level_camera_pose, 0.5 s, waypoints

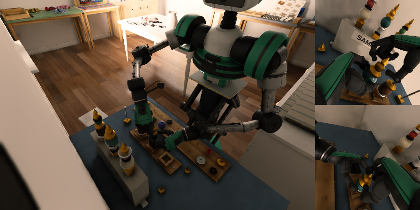R -18 567 476, 25 97 0, 7 -2 -100, 20, tips 17 22 106, 17 71 108, 6 43 74, -10 40 66, -21 39 59. L -15 606 471, -82 33 46, 49 -1 87, 38, tips 15 -17 124, 24 -70 126, 6 -70 125, -10 -42 56, -22 -42 51. Base. Camera 702, 0 66 76, 100 -1 0
R496642369525597500507498400020t500500500i500500500m500500500r500500500l500500500 L496652368418533546549499587038t500500500i500500500m500500500r500500500l500500500 B500500500

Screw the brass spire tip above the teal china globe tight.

R496641369520596517576496435020m500500501 L496651368417533545548499588023t503468492i498516496m501514495r500501501l501501501
